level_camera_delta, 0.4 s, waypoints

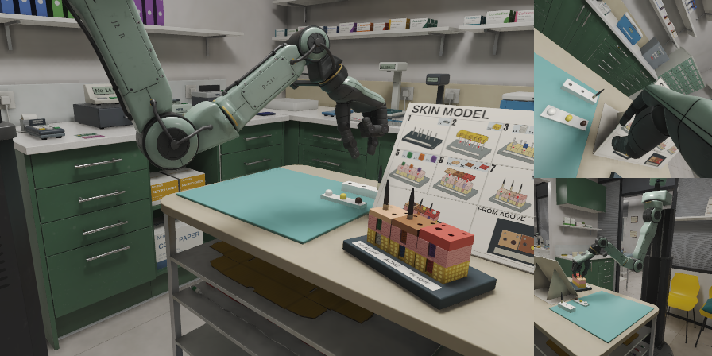R 220 182 902, 16 97 -17, 88 -6 47, 14, tips 20 33 149, 20 79 150, 8 53 89, -13 48 80. Base. Camera 347, 0 27 96, 100 -1 0

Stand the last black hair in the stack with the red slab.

R576542620501500500501t500500500i500499500m500500500r500500500 B500500500
